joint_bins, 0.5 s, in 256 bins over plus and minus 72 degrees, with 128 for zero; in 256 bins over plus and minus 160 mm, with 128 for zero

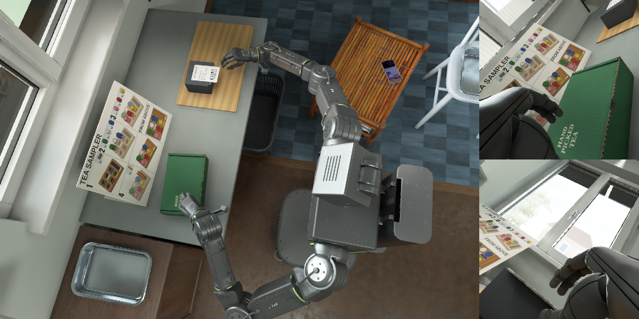R joints 17 60 -14 48 -6 58 67, 550 -546 909, 80 35 -49, 45 20 87, 25, tips 13 20 105, 20 58 105, 5 57 105, -8 33 55, -18 33 50. L joints 54 37 -49 117 46 -74 26, 532 71 969, 18 -7 -98, -80 57 -19, 66, tips 13 0 105, 20 -78 105, 5 -78 105, -8 -33 56, -18 -33 49. Torso joints 682. Base. Camera 222 199 2095, 15 -27 -95, -98 -19 -10

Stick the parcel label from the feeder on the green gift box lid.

141 122 122 121 122 127 129 69 128 127 129 128 128 128 128 128 128 128 129 129 128 128 129 128 128 128 128 128 128 128 209 128 128 128 128 128 128 128 128 128 128 128 128 128 128 128 128 128 128 128
